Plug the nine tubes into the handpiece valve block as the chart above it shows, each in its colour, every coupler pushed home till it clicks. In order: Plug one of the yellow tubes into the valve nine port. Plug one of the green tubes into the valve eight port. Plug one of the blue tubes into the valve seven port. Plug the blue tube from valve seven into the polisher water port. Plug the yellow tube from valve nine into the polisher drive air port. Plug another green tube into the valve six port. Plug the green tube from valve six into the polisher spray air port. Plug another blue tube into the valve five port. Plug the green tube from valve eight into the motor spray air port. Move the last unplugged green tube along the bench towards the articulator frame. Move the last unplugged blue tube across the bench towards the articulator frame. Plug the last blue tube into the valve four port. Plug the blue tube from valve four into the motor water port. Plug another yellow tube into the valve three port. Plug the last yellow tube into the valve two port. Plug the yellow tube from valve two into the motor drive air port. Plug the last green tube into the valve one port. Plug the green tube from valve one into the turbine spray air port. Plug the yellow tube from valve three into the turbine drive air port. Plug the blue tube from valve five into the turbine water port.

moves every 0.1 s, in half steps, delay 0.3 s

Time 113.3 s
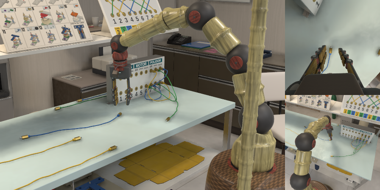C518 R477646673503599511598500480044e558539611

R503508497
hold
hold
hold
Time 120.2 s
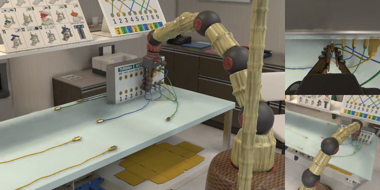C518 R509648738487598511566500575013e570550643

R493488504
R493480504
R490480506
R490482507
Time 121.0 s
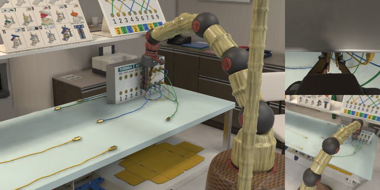C518 R508646740487599510565501576013e569552645

R493496504
R493498504
R490496506
R490496507
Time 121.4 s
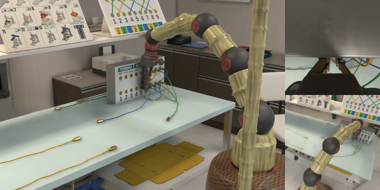C518 R507647740487599511565500576013e568553645

R487496509
R487494509
hold
hold
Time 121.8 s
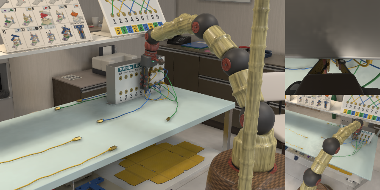C518 R507647740487599510565501576013e568553646

R496496501
R502496494
R504496495
hold
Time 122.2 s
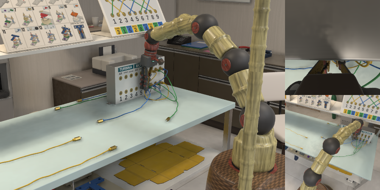C518 R507647741487599510565500576013e568554646

hold
R502494494500500500510
hold
hold
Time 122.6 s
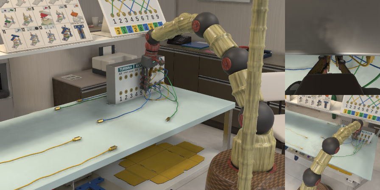C518 R507647740486598512565500576013e569552645

hold
hold
hold
hold
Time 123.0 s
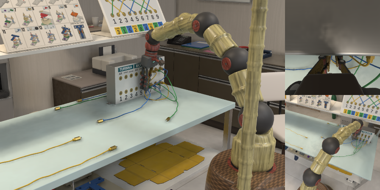C518 R507647740486598512565500576013e569552644

hold
R501494498
R503488497
R509474490
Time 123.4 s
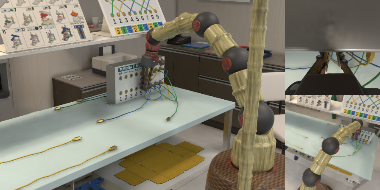C518 R507647740486598512565500576023e569551644

R516460482500498500500
R521450470500492500521
R526446459500486500500
R526446451500478500500
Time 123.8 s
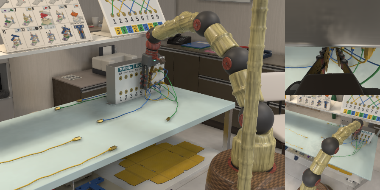C518 R508643739486598512565500576023e571549642

R521450446499470498500
R518456443499464498500
R516460442499460498500
R516462442499460498500
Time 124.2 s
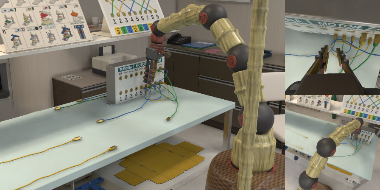C518 R513634731484598510555500583032e575543636

R516464442499460498500
R516476442499460498500
R516492442499460498500
R516510442499460498500
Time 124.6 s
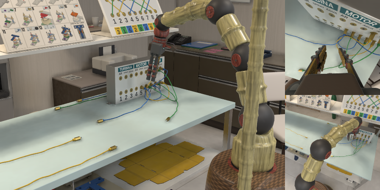C518 R517625718484599505527500596044e580535626

R516524444499460498500
R518532445499460498500
R518538445499460498500
R518538445499460498500
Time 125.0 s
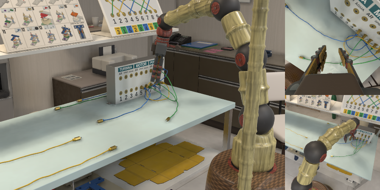C518 R520626708484599501502500600044e583532621

R516536444501460498500
R516536444501460498500
R518536445501460498500
R518534445501460498500
